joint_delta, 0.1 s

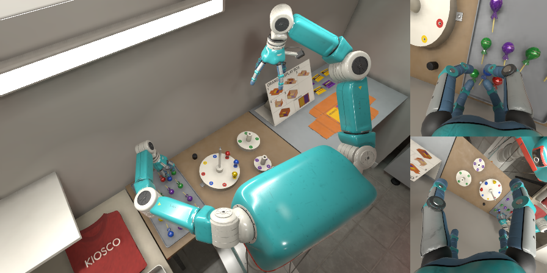R joints 138 42 -88 60 135 -115 -36, 402 -116 617, 0 0 -100, 0 100 0, 126, tips 0 -73 123, 72 0 123, 0 72 123, -72 0 123. L joints 55 51 -51 62 95 -91 -8, 507 339 103, -22 -33 -92, -90 42 6, 31, tips 0 23 123, 21 0 123, 0 -21 123, -21 0 123. Torso joints 503. Base. Camera -134 410 1163, 56 -26 -79, -45 -89 -3

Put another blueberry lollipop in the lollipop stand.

L503520474580429525462507t500502500i504500500m500496500r496500500 B500500500
